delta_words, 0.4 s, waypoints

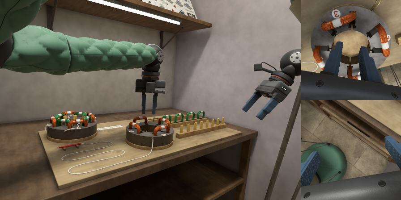R 367 121 636, -54 84 5, 10 0 99, 110. L 2 153 706, 0 100 -1, 100 0 5, 28. Base. Camera 1115, 1 15 99, 100 -6 0

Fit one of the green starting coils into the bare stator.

R right 0 tipaway 0 L right 40 away 61 cw 25 B500500500
